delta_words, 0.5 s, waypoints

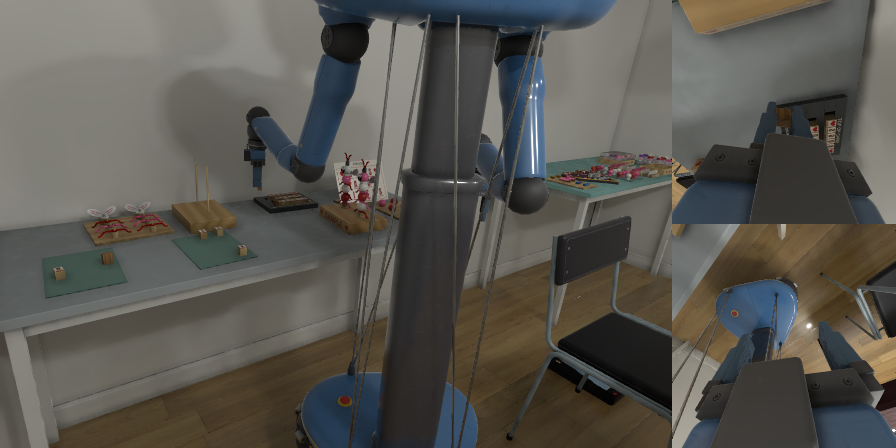R 437 419 1306, 0 100 0, 100 0 8, 94. L -255 396 1491, -3 100 3, -20 -4 98, 23. Base. Camera 512, 2 34 94, 100 -6 0

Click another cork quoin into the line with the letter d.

R right 0 L right 35 down 33 away 86 tipnear 2 ccw 19 tipright 2 close 9 B500500500
